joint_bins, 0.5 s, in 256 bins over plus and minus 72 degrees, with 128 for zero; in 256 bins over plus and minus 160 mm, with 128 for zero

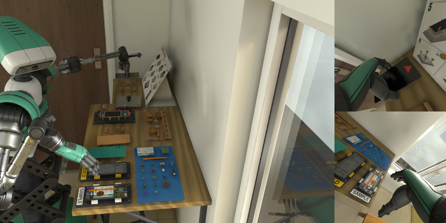R joints -4 46 60 135 72 -109 5, 322 -435 1029, 0 0 -100, 100 0 0, 96, tips 15 -12 123, 21 106 124, 4 106 125, -13 107 122, -28 104 102. L joints 75 65 -52 53 36 -85 73, 519 700 932, 1 1 -100, -1 -100 -1, 73, tips 15 -3 124, 24 -91 125, 6 -91 126, -10 -41 61, -22 -40 55. Torso joints 220. Base. Camera 495 -1339 1761, 13 87 -48, 99 -14 3

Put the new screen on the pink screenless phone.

128 128 128 128 128 128 128 255 128 128 128 128 128 128 128 128 128 128 128 128 128 128 128 129 128 128 128 127 127 127 154 129 128 129 128 128 128 128 128 128 128 128 128 128 128 128 128 128 128 128
